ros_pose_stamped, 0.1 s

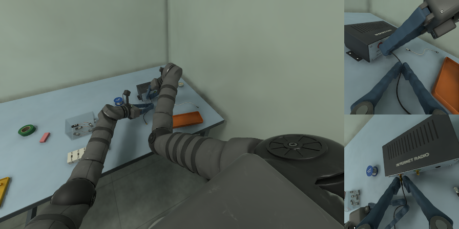R 710 -292 48, 54 32 -78, -11 -89 -45, 7. L 649 -268 27, 21 -89 -40, -95 -29 14, 0. Camera 87 -44 577, 57 -38 -73, -56 -83 0
right_pose: {position: {x: 0.7103, y: -0.2921, z: 0.0479}, orientation: {x: -0.935, y: 0.120, z: -0.264, w: 0.207}}
right_gripper: {position: 0.0071}
left_pose: {position: {x: 0.6486, y: -0.2683, z: 0.0270}, orientation: {x: 0.696, y: -0.467, z: 0.401, w: 0.370}}
left_gripper: {position: 0.0001}

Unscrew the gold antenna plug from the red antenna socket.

right_pose: {position: {x: 0.7091, y: -0.2913, z: 0.0479}, orientation: {x: -0.962, y: 0.073, z: -0.261, w: 0.044}}
right_gripper: {position: 0.0062}
left_pose: {position: {x: 0.6478, y: -0.2678, z: 0.0271}, orientation: {x: 0.696, y: -0.468, z: 0.400, w: 0.370}}
left_gripper: {position: 0.0002}
